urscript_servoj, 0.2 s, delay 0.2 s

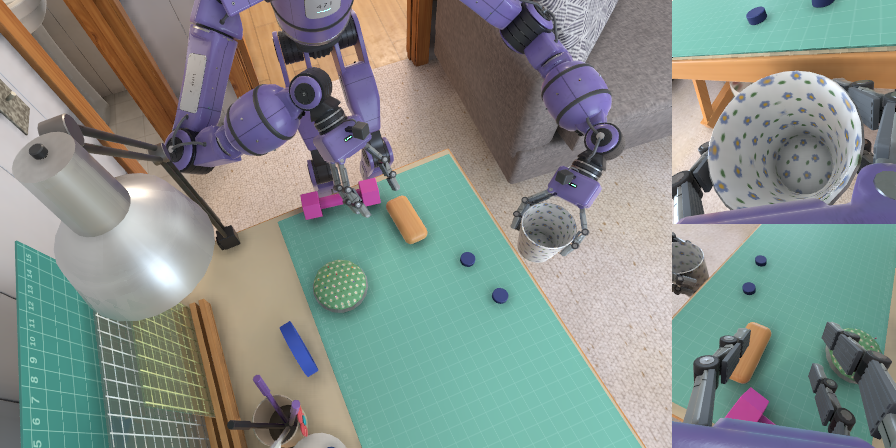R joints 61 46 -32 136 -150 91 50, 560 -32 971, 66 27 -70, 36 -93 -3, 78. L joints 46 53 -10 65 -74 58 -82, 693 310 792, 48 -68 -55, -85 -51 -11, 108. Torso joints 421. Camera 1051 -153 1786, -49 3 -87, 27 96 -12
servoj([1.0656, 0.8052, -0.5628, 2.3675, -2.6223, 1.5859, 0.8735]) # right
rq_move(99) # right
servoj([0.8028, 0.9184, -0.1659, 1.1373, -1.2895, 1.0190, -1.4368]) # left
rq_move(39) # left
set_torso([0.421])

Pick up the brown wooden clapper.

servoj([1.2745, 0.6335, -0.8583, 2.1555, -2.7429, 1.7397, 1.1581]) # right
servoj([0.8314, 0.7986, -0.2077, 0.9994, -1.3133, 0.9656, -1.5612]) # left
rq_move(89) # left
